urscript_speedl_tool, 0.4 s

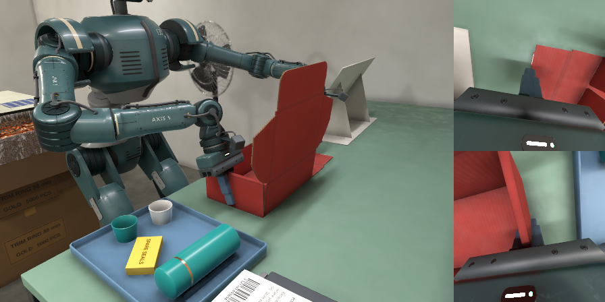R 2 378 688, 26 94 -20, -62 1 -78, 9. L 287 351 1015, 9 98 -15, -63 -6 -77, 0. Base. Camera 401, -1 35 94, 100 3 0

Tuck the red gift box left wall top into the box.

speedl(in_tool([0.000, 0.000, 0.000, 0.00, 0.00, 0.00]), a=5) # right
rq_move(255) # right
speedl(in_tool([-0.011, -0.031, 0.082, 0.00, 0.00, 0.00]), a=5) # left
rq_move(255) # left
set_base([0.000, 0.000, 0.000])
